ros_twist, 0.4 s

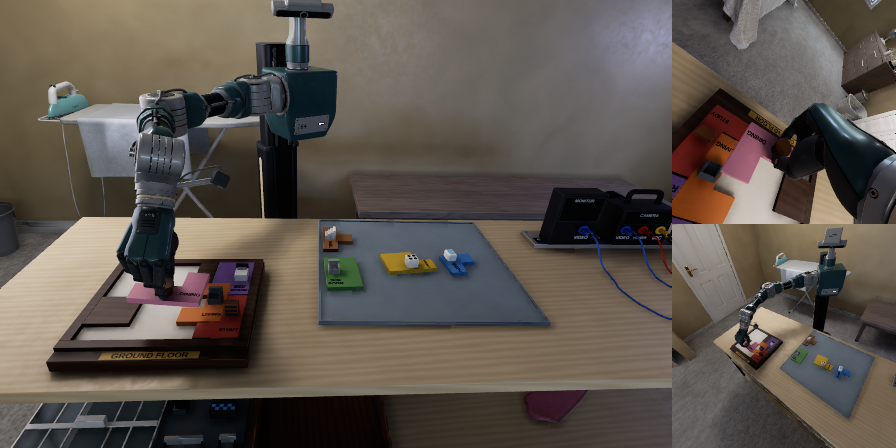R 595 -617 116, -9 1 -100, 82 -56 -8, 9, tips 15 29 124, 16 61 125, 7 45 62, -10 42 56, -22 42 51. Base. Camera 1203 -732 531, -70 55 -45, 60 80 4

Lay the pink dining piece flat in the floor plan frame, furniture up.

twist: {linear: {x: -0.073, y: -0.184, z: -0.047}, angular: {x: 0.00, y: 0.04, z: 0.02}}
gripper: {position: 0.000}
thumb: {thumb_x: 0.000, thumb_y: 0.000, thumb_z: 0.000}
index: {index_x: 0.000, index_y: 0.000, index_z: 0.000}
middle: {middle_x: 0.000, middle_y: 0.000, middle_z: 0.000}
ring: {ring_x: 0.000, ring_y: 0.000, ring_z: 0.000}
little: {little_x: 0.000, little_y: 0.000, little_z: 0.000}
cmd_vel: {linear: {x: 0.000, y: 0.000}, angular: {z: 0.000}}
